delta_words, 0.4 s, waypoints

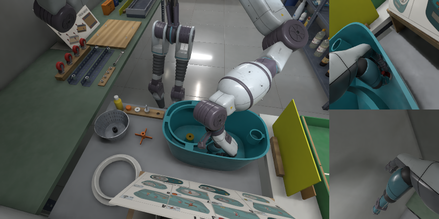R -292 -30 387, 30 43 -85, -92 -11 -37, 119, tips 21 -14 152, 30 130 154, 6 130 155. L 196 697 307, -20 98 7, -94 -21 27, 15, tips 22 -40 153, 34 -76 155, 9 -76 154. Camera 749, -2 78 63, 100 2 0

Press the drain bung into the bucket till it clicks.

R right 0t500500500 L left 2 up 1 away 2 tipaway 1 ccw 1 tipleft 3 open 1t500500500i500501500m500500500
